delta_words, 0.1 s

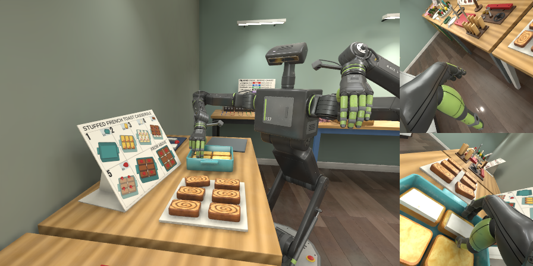R 4 336 944, -3 96 -28, -12 -29 -95, 44, tips 15 18 124, 24 76 126, 6 77 125, -9 40 66, -22 39 60. L 427 108 621, -1 100 -1, 45 1 89, 96, tips 15 12 123, 21 -106 124, 4 -106 125, -13 -107 122, -28 -104 102. Base. Camera 1247, 0 23 97, 100 0 0

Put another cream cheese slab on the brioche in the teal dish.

R left 5 up 30 away 9 tipaway 0 open 6t500497500i500504500m500504501r500500500l500500500 L near 1 B500500500
